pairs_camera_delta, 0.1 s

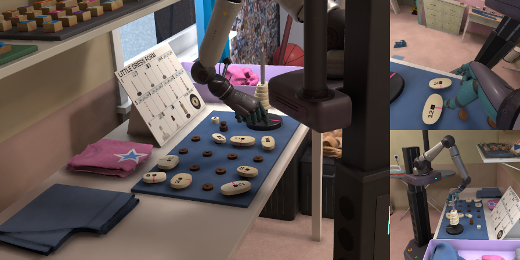R 185 -28 1815, 27 70 67, 86 13 -49, 54, tips 15 0 124, 15 93 126, 7 44 74, -10 41 65, -22 40 58. Base. Camera 783, -7 -93 -37

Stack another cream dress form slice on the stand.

position x=-14 y=+49 z=-55 rotation rx=-0.3 ry=+0.8 rz=+0.4 thumb thumb_x=+0 thumb_y=+0 thumb_z=+0 index index_x=+0 index_y=+0 index_z=+0 middle middle_x=+0 middle_y=+0 middle_z=+0 ring ring_x=+0 ring_y=-1 ring_z=+1 little little_x=+1 little_y=-1 little_z=+1
